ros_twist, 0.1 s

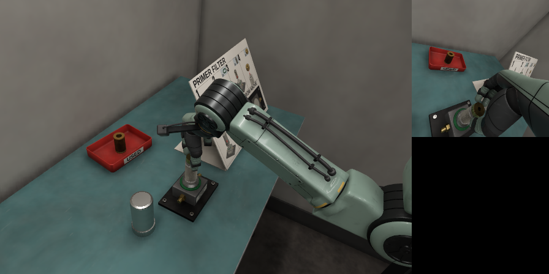R 448 -172 147, -1 1 -100, 41 -91 -1, 37, tips 19 28 148, 31 83 149, 8 84 150, -13 51 72. Camera 326 337 636, 14 -77 -63, -96 -25 9

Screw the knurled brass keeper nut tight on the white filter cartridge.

twist: {linear: {x: 0.003, y: -0.004, z: 0.000}, angular: {x: 0.02, y: 0.00, z: 1.19}}
gripper: {position: 0.037}
thumb: {thumb_x: 0.000, thumb_y: 0.000, thumb_z: 0.000}
index: {index_x: 0.000, index_y: 0.000, index_z: 0.000}
middle: {middle_x: 0.000, middle_y: 0.000, middle_z: 0.000}
ring: {ring_x: 0.000, ring_y: -0.009, ring_z: 0.018}
